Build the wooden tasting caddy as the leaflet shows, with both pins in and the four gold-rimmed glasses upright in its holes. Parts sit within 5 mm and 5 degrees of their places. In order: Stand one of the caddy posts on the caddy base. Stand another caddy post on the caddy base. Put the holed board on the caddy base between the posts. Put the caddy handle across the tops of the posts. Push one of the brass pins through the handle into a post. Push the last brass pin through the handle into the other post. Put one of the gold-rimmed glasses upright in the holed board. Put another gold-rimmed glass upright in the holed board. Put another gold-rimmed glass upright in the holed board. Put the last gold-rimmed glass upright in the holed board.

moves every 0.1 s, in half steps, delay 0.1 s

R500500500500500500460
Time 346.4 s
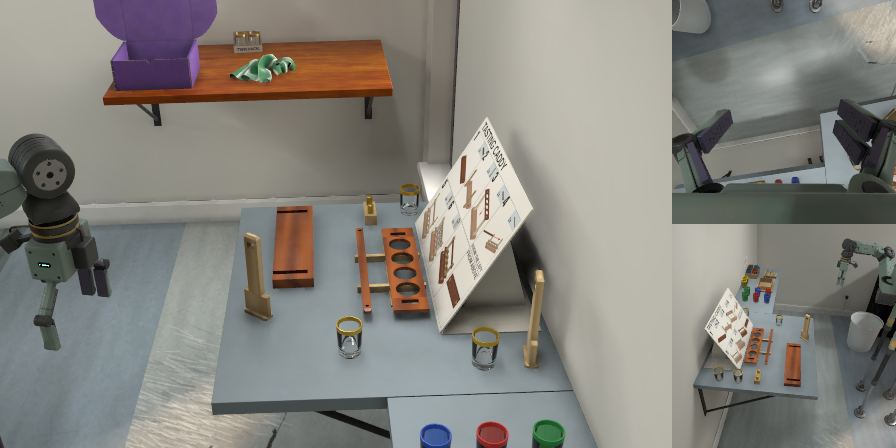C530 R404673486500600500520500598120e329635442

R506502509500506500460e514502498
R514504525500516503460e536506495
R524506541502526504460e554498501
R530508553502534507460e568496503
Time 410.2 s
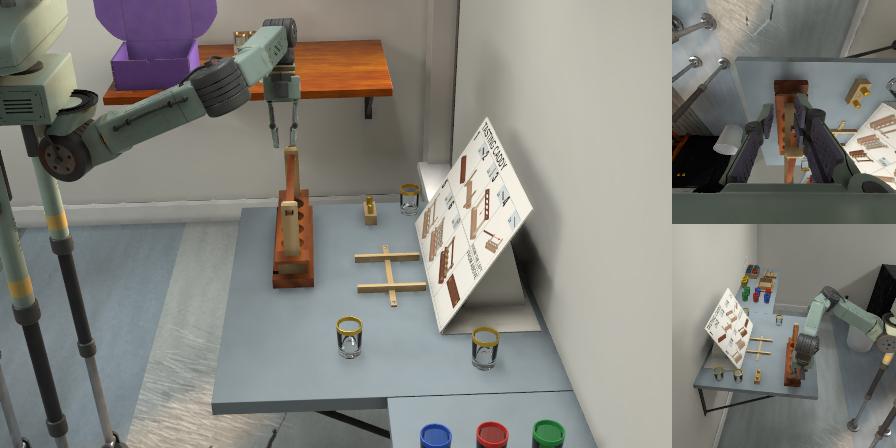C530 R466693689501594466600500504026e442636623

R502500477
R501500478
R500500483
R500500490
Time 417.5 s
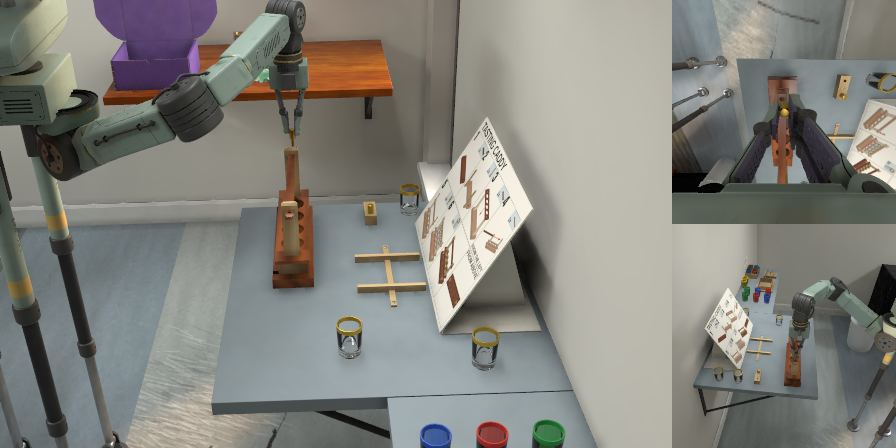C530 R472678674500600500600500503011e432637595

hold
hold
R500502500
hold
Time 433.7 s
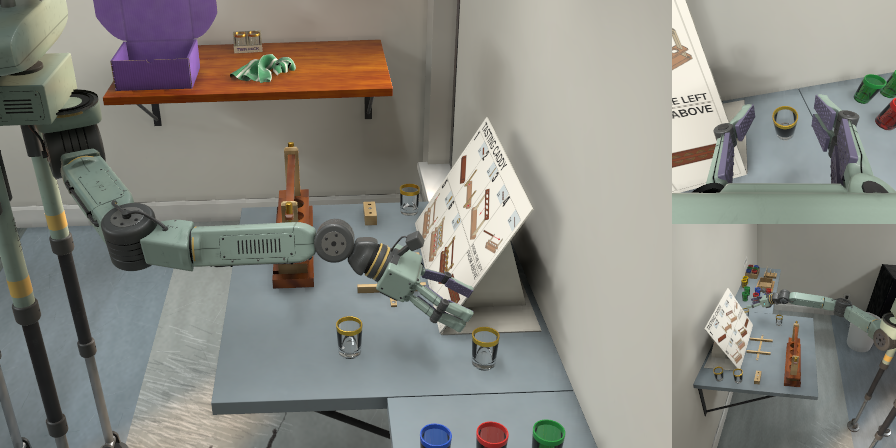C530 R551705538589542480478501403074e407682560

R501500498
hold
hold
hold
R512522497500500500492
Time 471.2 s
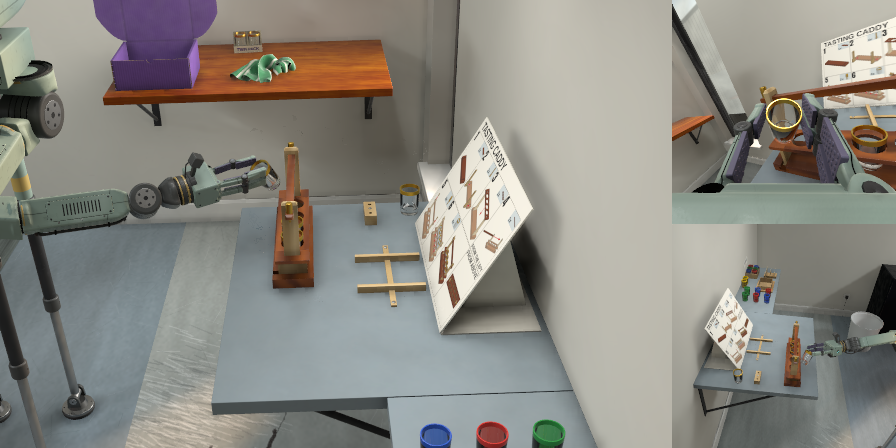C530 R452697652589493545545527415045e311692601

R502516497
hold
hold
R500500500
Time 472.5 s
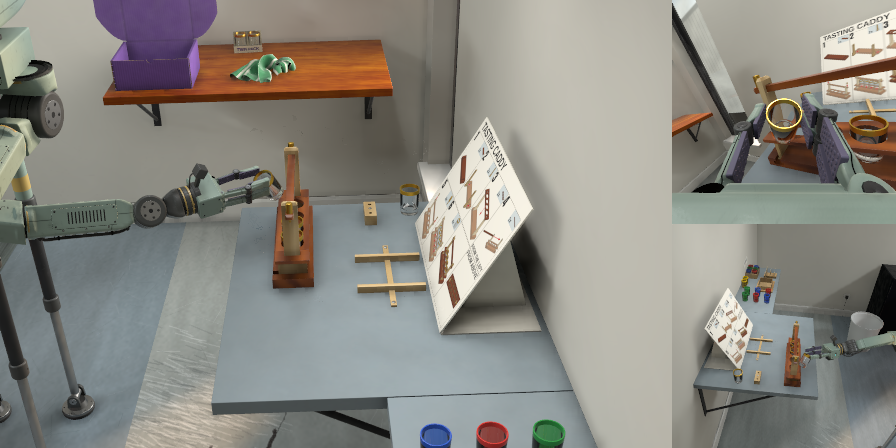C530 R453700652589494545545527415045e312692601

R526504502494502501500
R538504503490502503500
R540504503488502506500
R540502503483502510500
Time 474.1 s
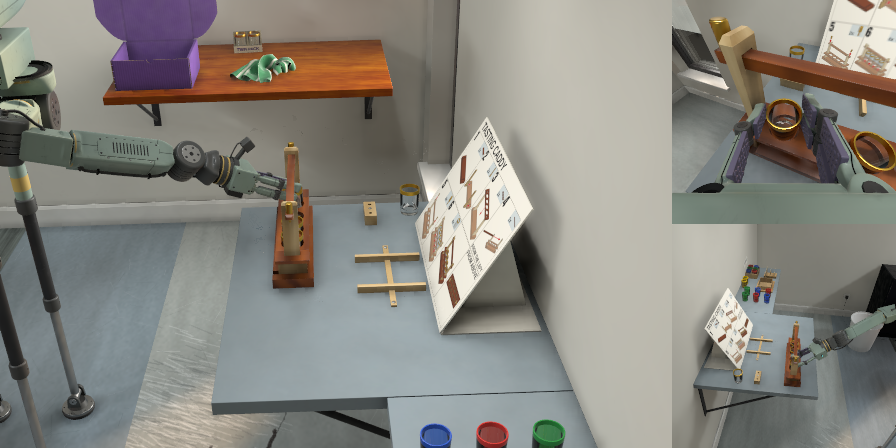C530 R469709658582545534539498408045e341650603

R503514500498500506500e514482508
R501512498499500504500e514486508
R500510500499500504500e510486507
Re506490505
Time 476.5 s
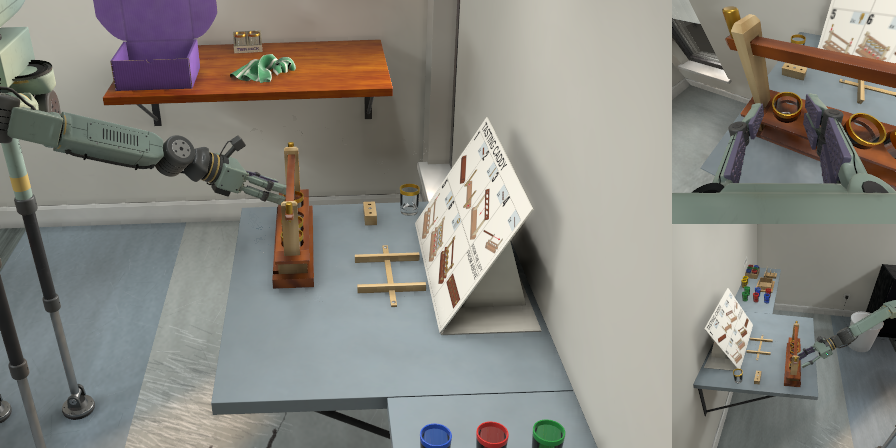C530 R459707658580549533539499408054e333641605

R454498581500502500500e478572473
R466500602500506500500e514600475
R483500607502514501500e551602486
R512498601502524501500e599594504
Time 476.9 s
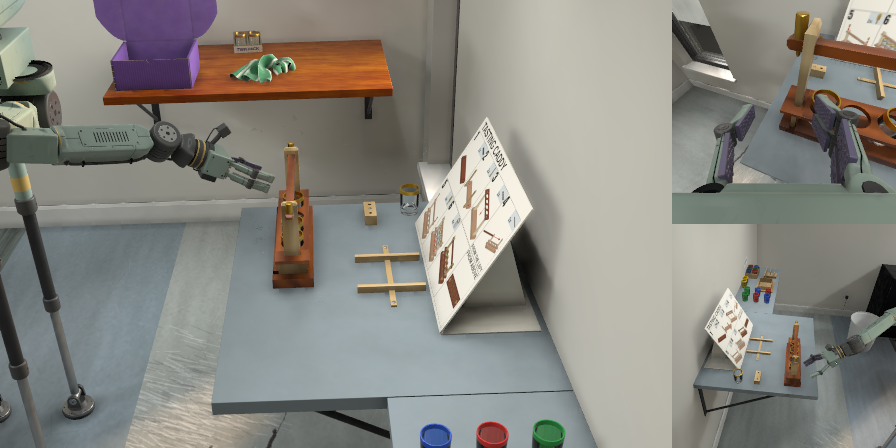C530 R452706677582550529534499406074e335659600

R542496587499532502500e638566529
R566494572499536502500e658540553
R580494557500540503500e654516568
R588492546502542501500
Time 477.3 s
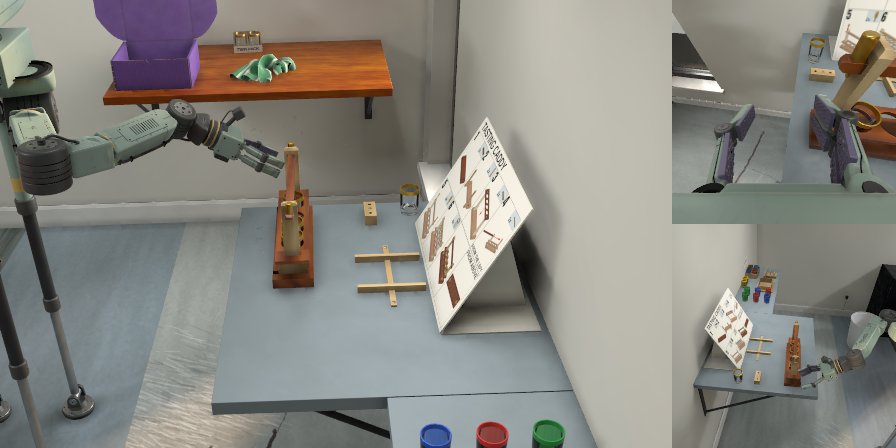C530 R464705692586551509511500401074e364668609

R590494540499540502500
R594494535499540502500
R596494529499540502500e603496602
R603494522500540500500e593492610
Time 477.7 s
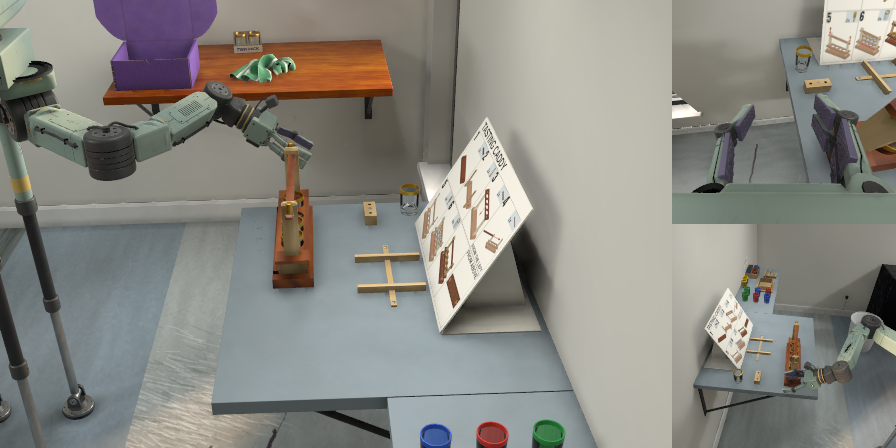C530 R482704699584552485483500401074e389669628

R609494511500538500500
R612496494500534500500
R609500474500526500500
R606502455500518500500
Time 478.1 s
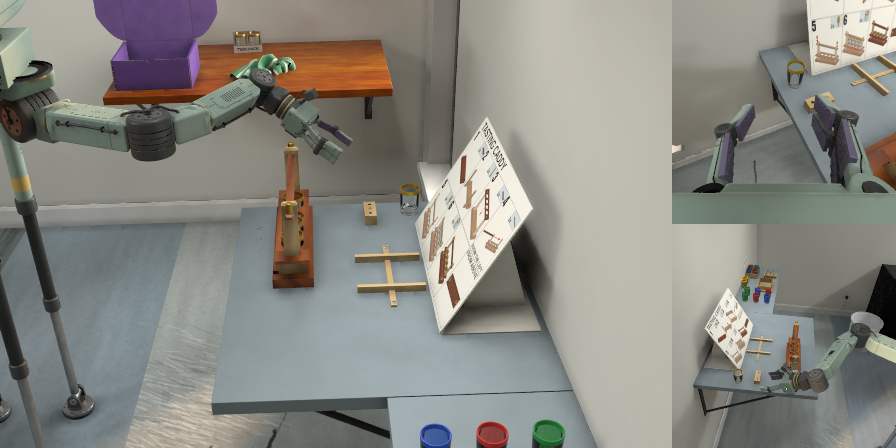C530 R504703699578553466460501408074e402669648

R602502441500512500500
R598504433500506500500
R590504433498504499500
R574504441498504499500
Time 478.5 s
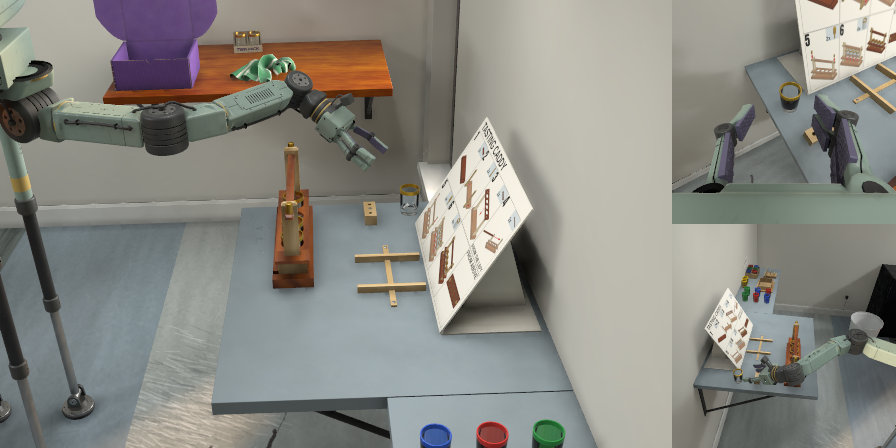C530 R524704688575553461454500411074e406671656

R551502458
R530498473
R514496485
hold
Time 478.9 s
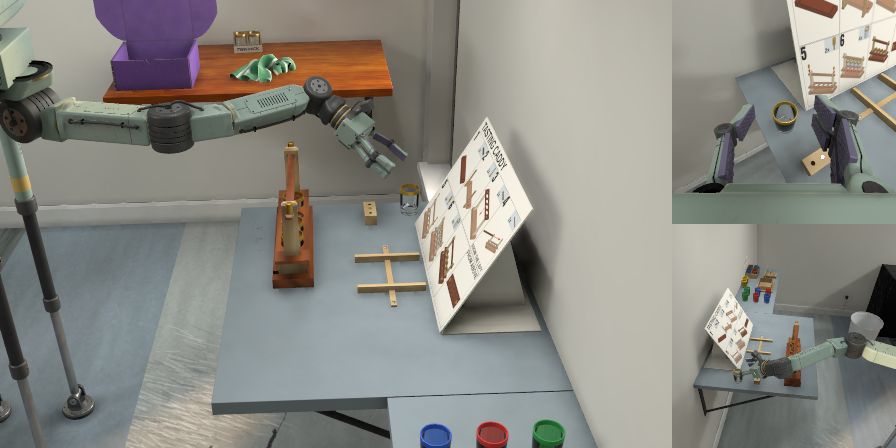C530 R531705682575553460453500412074e407672660

R502498497
R502500497
hold
hold
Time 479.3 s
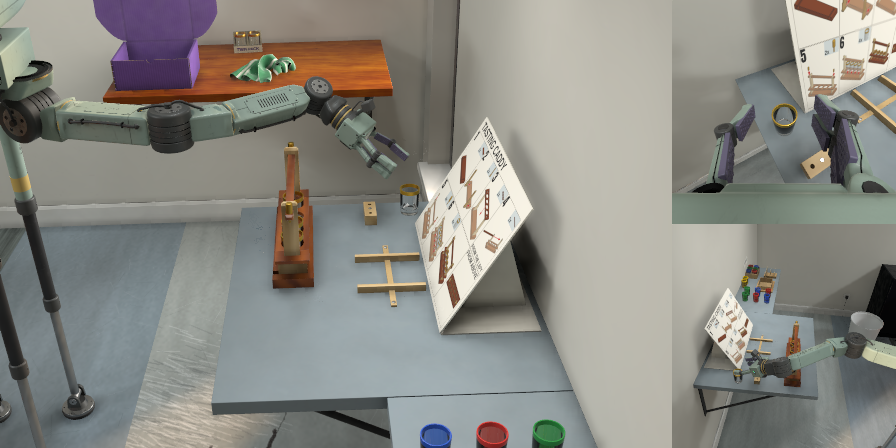C530 R531705682575553460453500412074e407672660

hold
R510522493500500500492
R522544487
R526556485
R521546488500500500494
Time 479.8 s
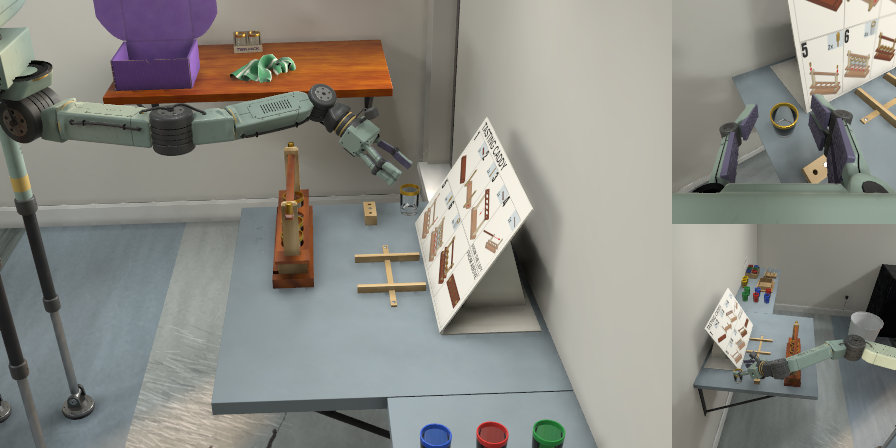C530 R535712680575553460453500412066e408676663

R517534490
R513530492
R508518496
R503506500
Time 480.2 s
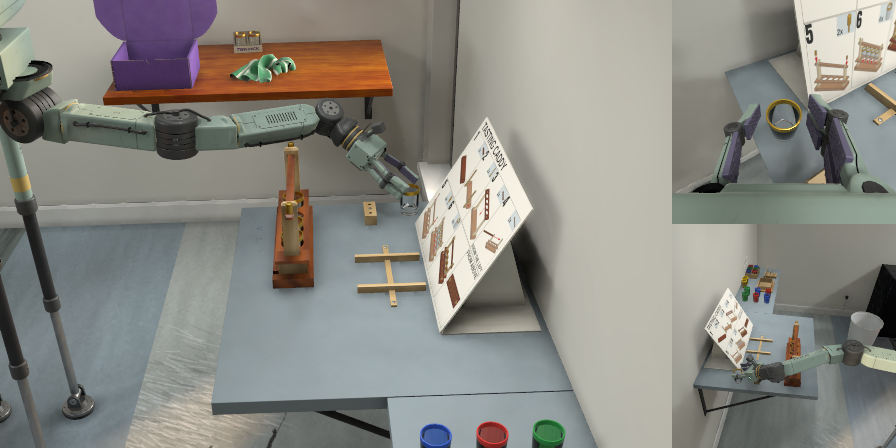C530 R537718678575553460453500412060e409679666

hold
R500500500500500500480
hold
hold
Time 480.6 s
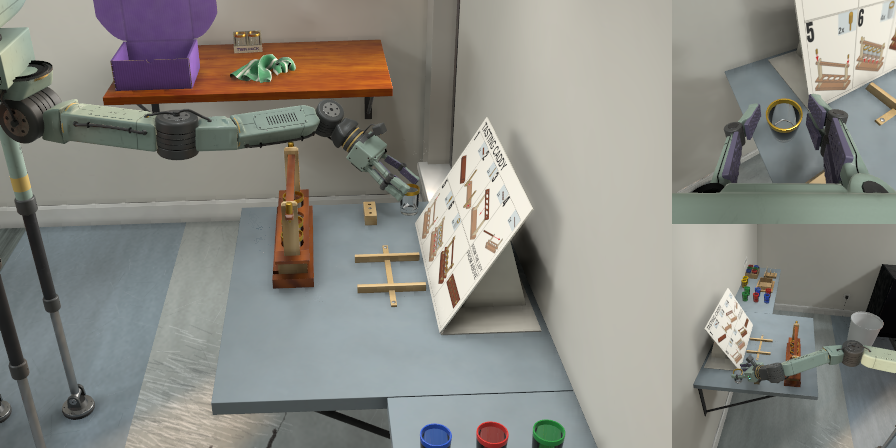C530 R538718678575553460453500412054e409679666

hold
hold
hold
R500500500500500500492
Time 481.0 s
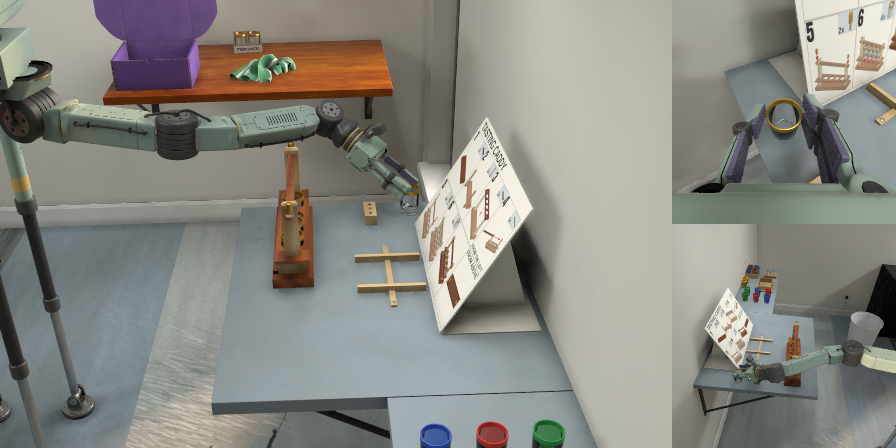C530 R538718678575553460453500412047e409679666

hold
R500496500
R500478500
R500456500
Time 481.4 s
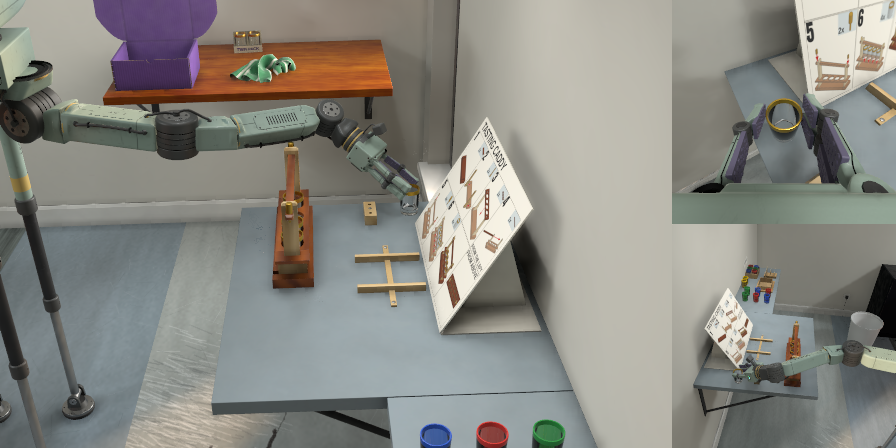C530 R538716678575553460453500412046e409678666

R500438500
R500438500
R500458500
hold
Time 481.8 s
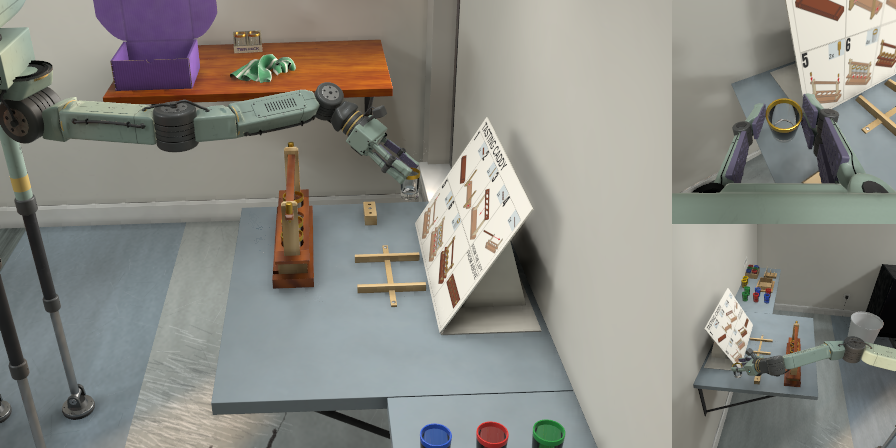C530 R537705678575553460453500412046e409673666

hold
hold
hold
R476502515
R450506530500502497500
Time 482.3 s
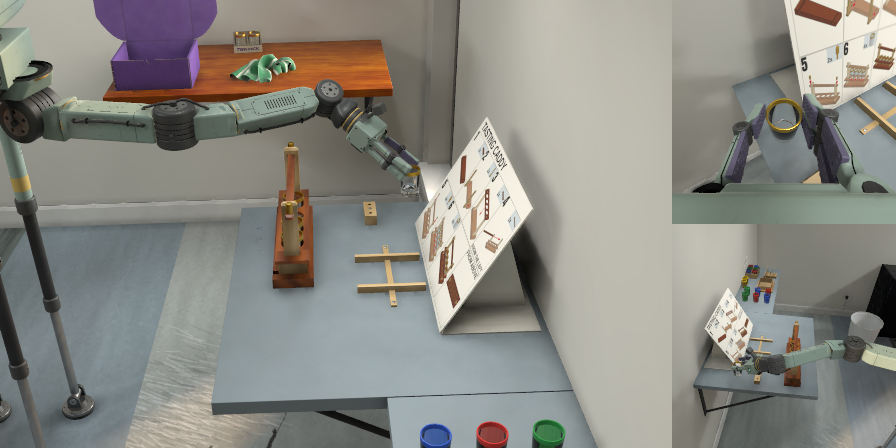C530 R537705678575553460453500412046e409673664

R425510546
R412512554500502497500e483496452
R402512557500502497500e487496460
R396508555500504497500e487492468
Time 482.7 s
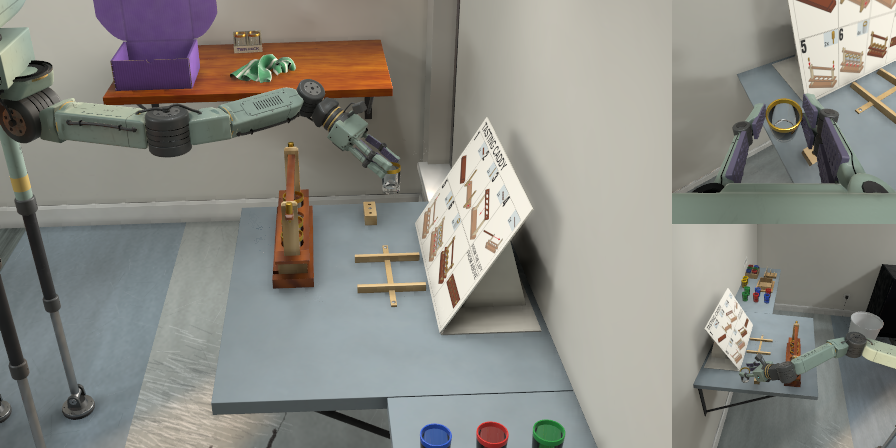C530 R522707688576551459452501412046e405672654

R395500544498506496500e489488474
R393492530498508493500e488464476
R389478515496510489500e485442476
R387468501494512488500e482414481
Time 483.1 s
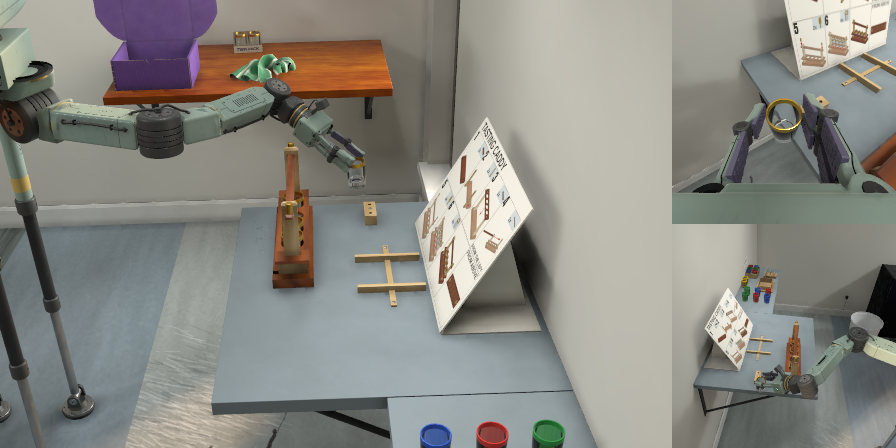C530 R500707696577547456449502414046e402666648

R392464487494512488500e478408486
R394458475492514487500e474404491
R396454469492514487500e473424490
R396452465491514486500e472444484
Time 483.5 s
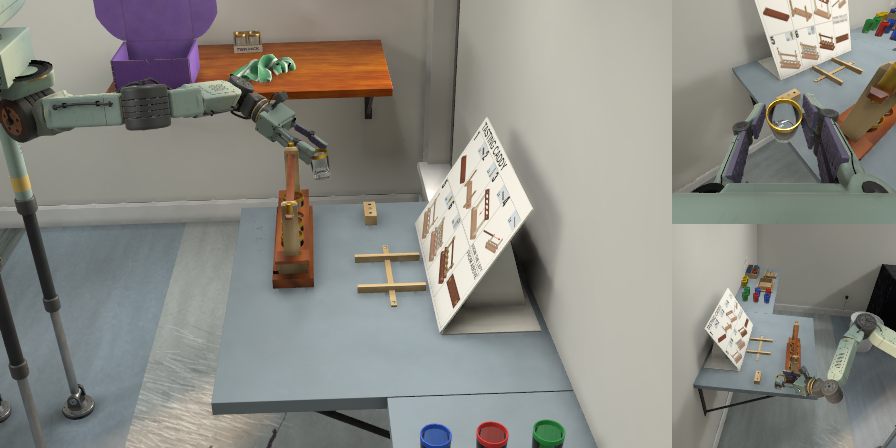C530 R478699694577537448443504418046e397648645

R398454459492516484500
R402458451490516483500
R415470436491516486500
R433486420491514486500e463476462
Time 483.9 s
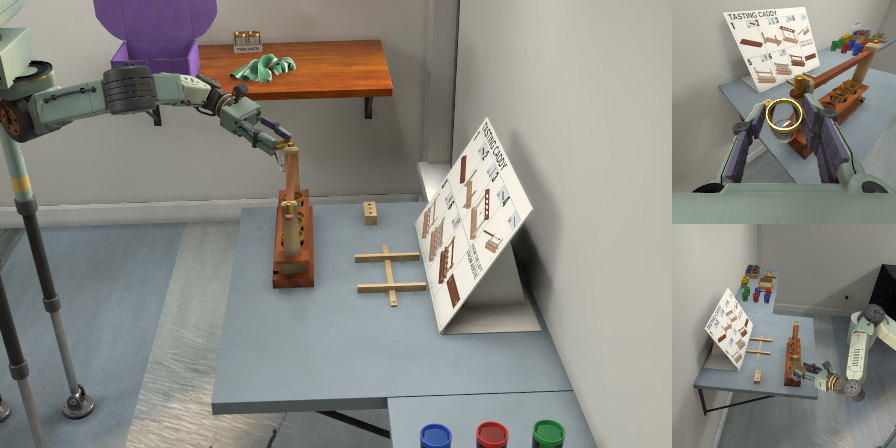C530 R457690685576525439436506423046e391642639

R465510404491512488500e460484457
R492530397494510491500e461496456
R512542404496506495500
R520540417498504496500
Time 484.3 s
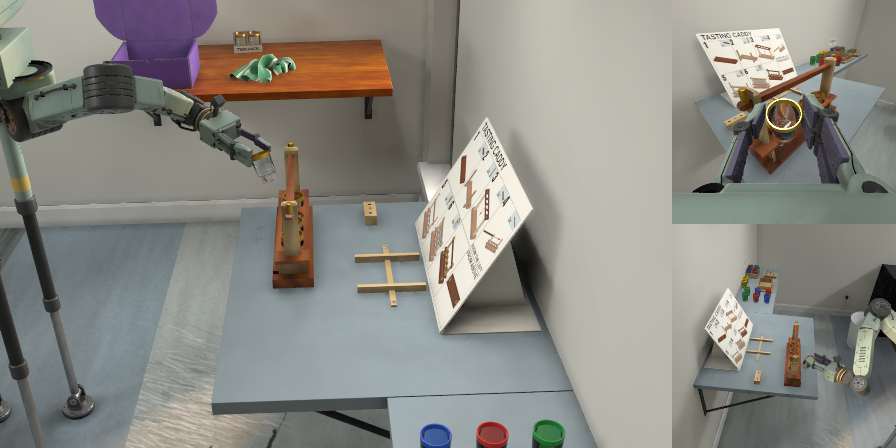C530 R452693666572516433431507428046e383640630

R518534433497502498500
R514526451498502499500
R509514472
R504506488
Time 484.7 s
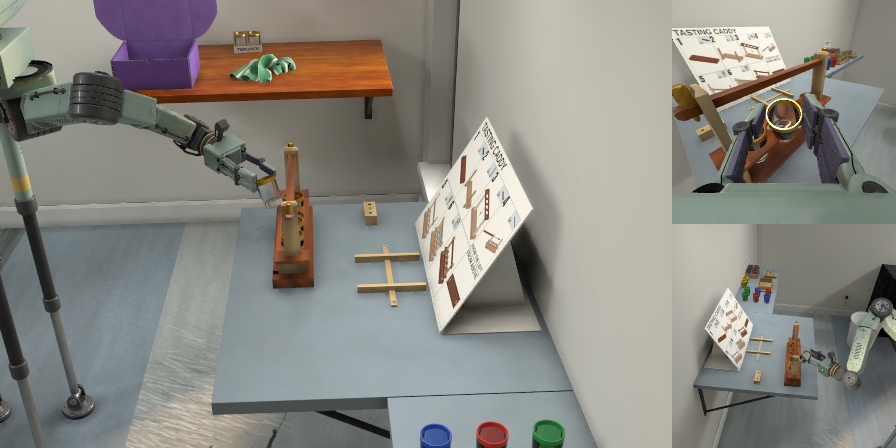C530 R455700653571514431430507429046e379643626

hold
R500500500
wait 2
R514500498
R528500493499500502500
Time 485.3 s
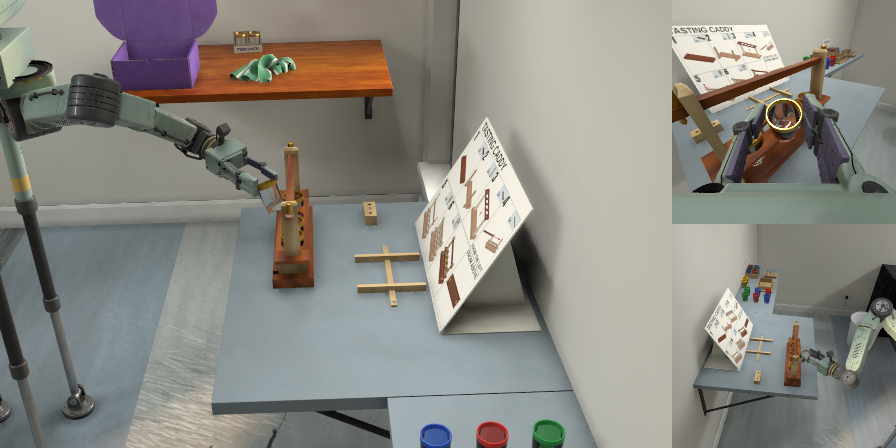C530 R455700652571514431430507429046e379643626

R539498492499500504500
R540498493500500507500
R538500493504500511500
R533504492508500513500
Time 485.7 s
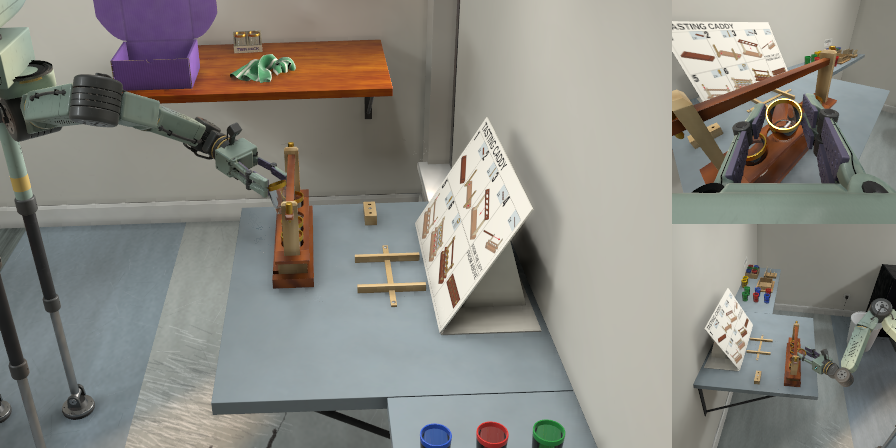C530 R463700651570517431430504429046e380643627

R522506491514500515500
R512510491517500518500e483490490
R509514492518500519500
R509518492517498518500
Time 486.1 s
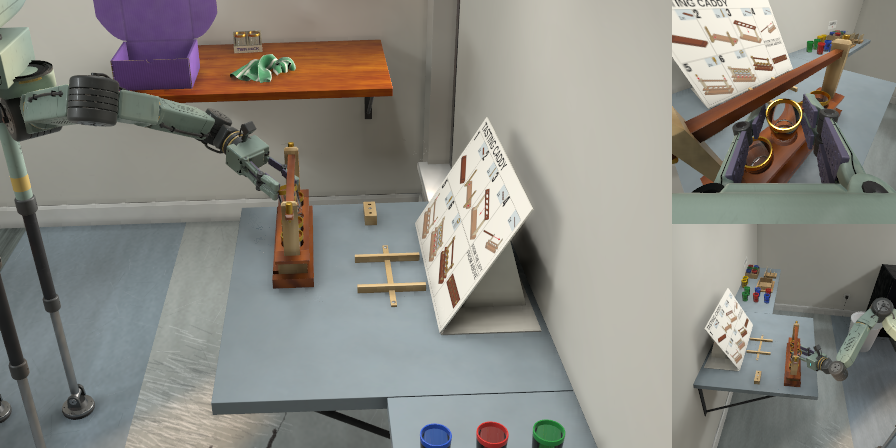C530 R467702649567532433429503430046e378642625

R510520490514498515500
R512522491512498514500
R510522493509500512500
R505522496507500510500
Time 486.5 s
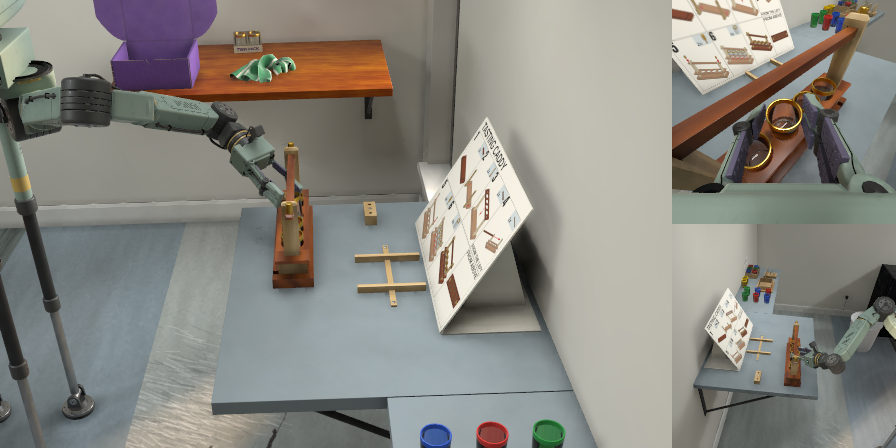C530 R470706647564545438429502429046e376643623

R504520498507500508500
R501518498505500506500
R501516498502500504500
R501512498502500504500
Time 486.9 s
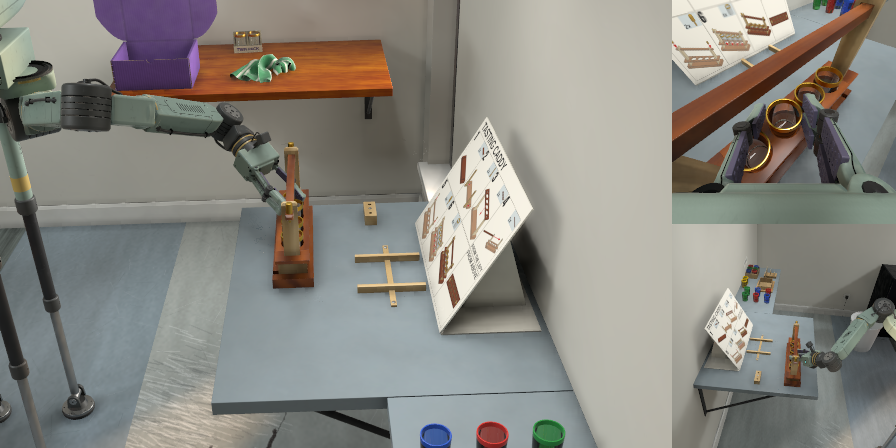C530 R470710647561551440429501429046e376645622

hold
R500502500
hold
hold
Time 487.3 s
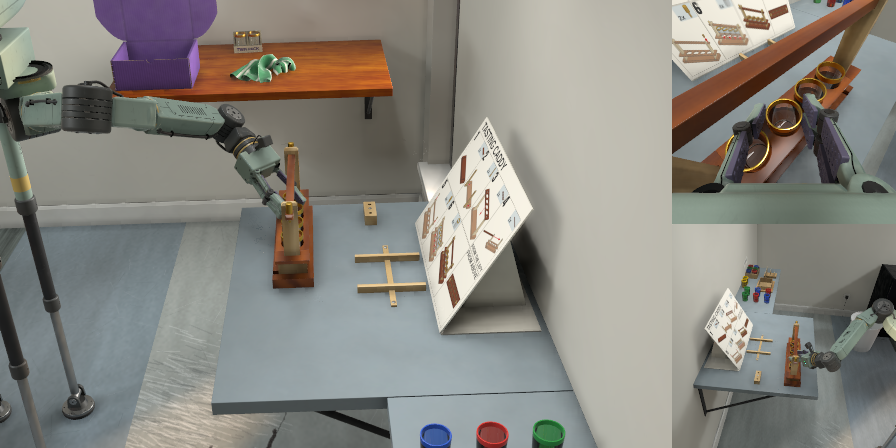C530 R471712646560553440429501429046e376646622

hold
R500500500500500500510
R500500500500500500507
hold
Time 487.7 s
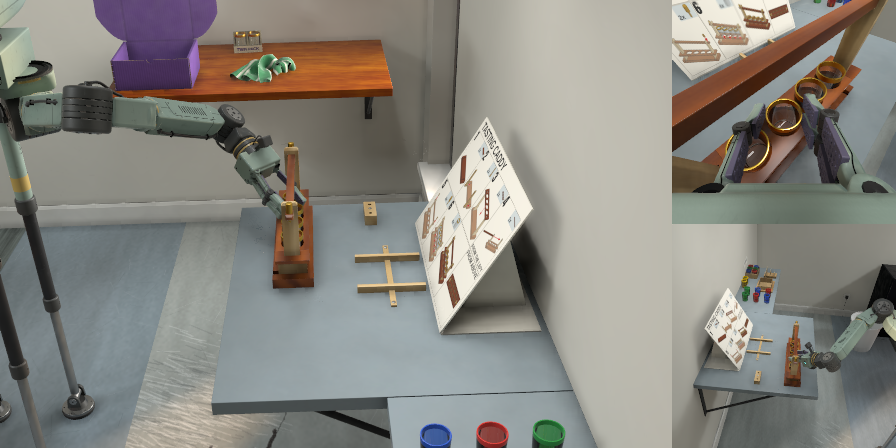C530 R471712646560553440429501429052e376646622

hold
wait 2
R482486517
R464470531500500500540e493488500
R446462525500500500540e478484489
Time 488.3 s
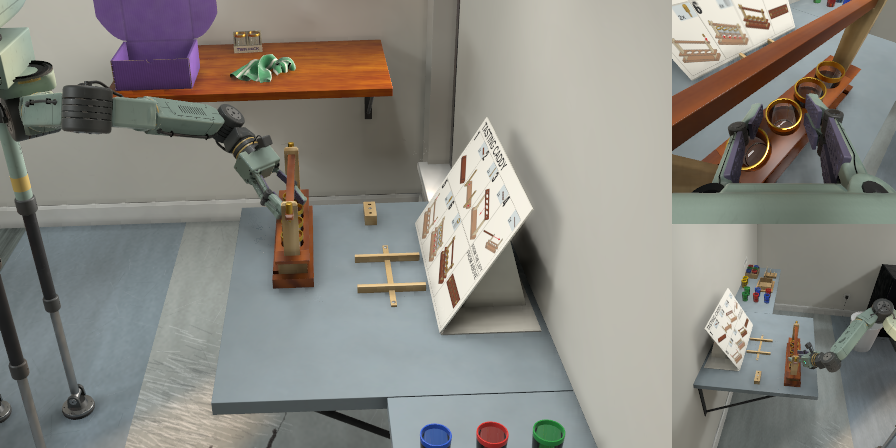C530 R468710649560552440429501429054e376644622

R432464507500502500540e463496472
R422464494500502500540e449504462
R419462494500500500540e445494466
R435462506500500500536
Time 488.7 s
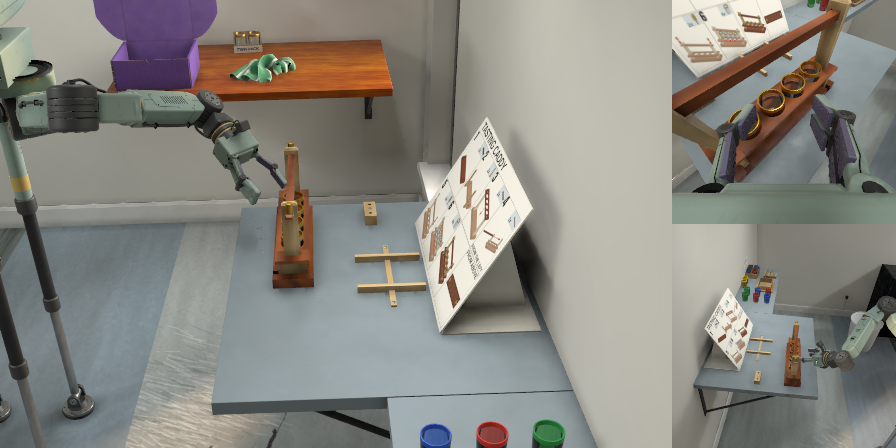C530 R454702650560553440429501429079e366643616

R451466518
R475482516
hold
R500500500
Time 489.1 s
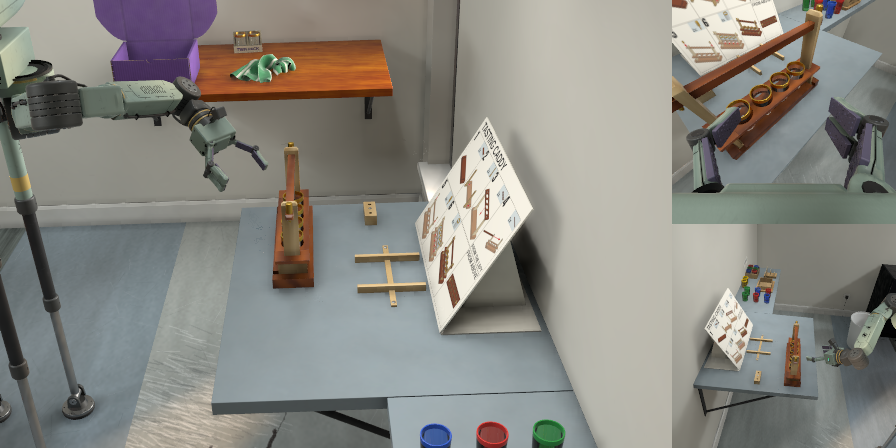C530 R446697653561552440429501429111e364640615

hold
hold
hold
hold
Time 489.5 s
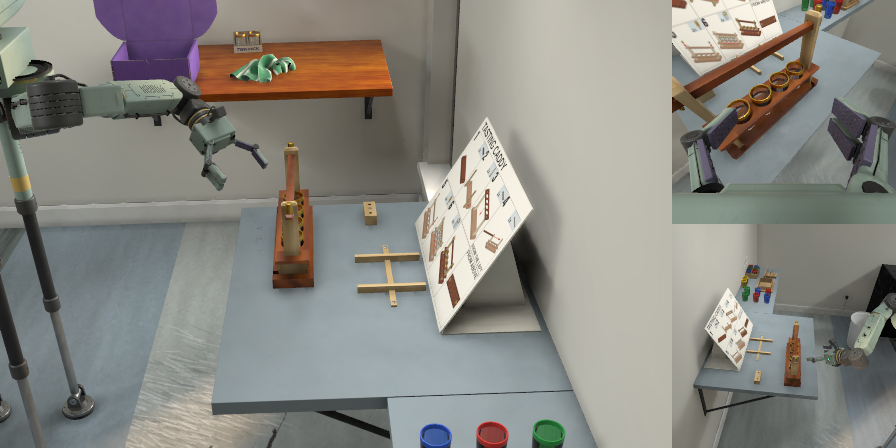C530 R446697653560552440429501429110e364640615

hold
hold
hold
hold
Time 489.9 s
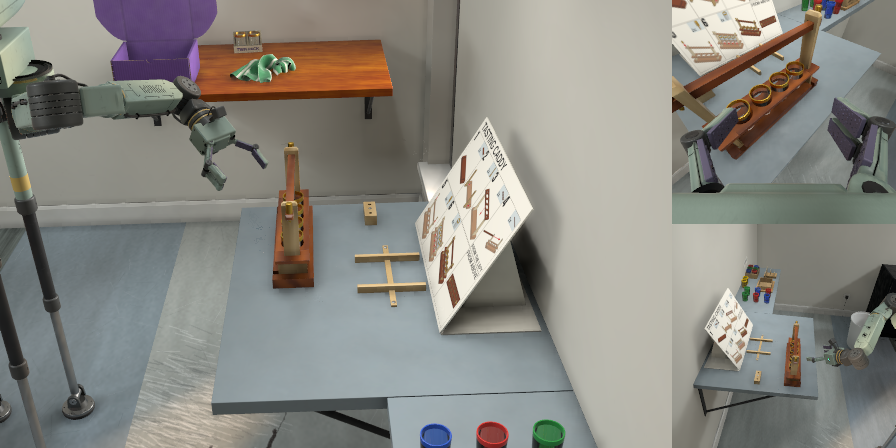C530 R446697653560552440429501430110e364640615

done
